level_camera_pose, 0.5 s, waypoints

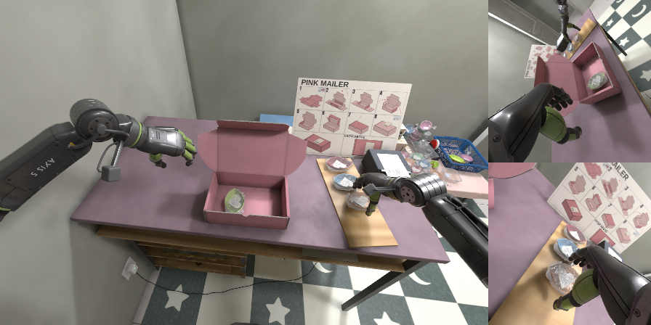R 391 581 409, 0 100 3, -1 -3 100, 87, tips 15 -4 125, 21 97 126, 4 97 125, -13 98 122, -27 96 107. L -183 418 408, -8 94 34, -97 0 -22, 50, tips 15 -14 124, 21 -79 126, 4 -79 125, -13 -80 122, -28 -82 109. Base. Head 3 46. Camera 1430, 0 71 70, 100 -1 0
R598645352500600503499497600087t500500500i500500500m500500500r500500500l500500500 L454605352492594534403500478050t500500500i500500500m500500500r500500500l500500500 B500500500 E500500

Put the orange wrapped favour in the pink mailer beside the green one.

R598652352500600503499497600086l499502499 L454604352492594534403500478050i500499500m500499500r500501500
